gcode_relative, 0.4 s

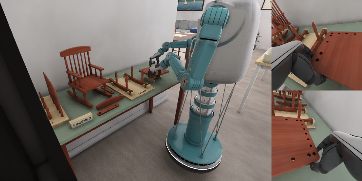R 478 -180 795, -14 33 -93, 92 39 0, 18, tips 8 24 123, 15 71 125, 6 44 68. L 401 25 794, 17 -33 -93, -89 -45 0, 32, tips 9 -15 124, 14 -79 125, 6 -44 67. Base. Camera 49 1034 1260, 39 -78 -49, -89 -45 0

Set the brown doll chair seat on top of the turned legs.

T1 G91 G1 X8.4 Y17.8 Z71.5 A0.0 B0.0 C0.0 S20.1
T1 M100 (thumb) 0.1 -10.5 1.9
T1 M100 (index) -1.0 11.2 2.3
T1 M100 (middle) 0.0 1.1 -1.8
T2 G91 G1 X8.2 Y17.0 Z70.5 A0.0 B0.0 C0.0 S30.1
T2 M100 (thumb) -0.1 1.1 -0.6
T2 M100 (index) 0.5 -1.8 0.1
T2 M100 (middle) 0.1 1.1 2.9
